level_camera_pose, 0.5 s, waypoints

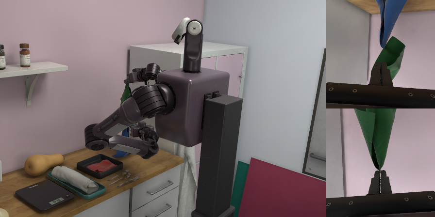R -169 395 1871, -65 40 64, -70 -1 -71, 2. L -107 611 1765, -39 9 92, -92 -1 -39, 2. Base. Camera 1708, 2 27 96, 100 -6 0
R458599718435540564430499429002 L473653691461509592408499461002 B500500500

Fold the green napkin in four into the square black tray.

R459600724433541562432499426003 L470642688470522593405499470003
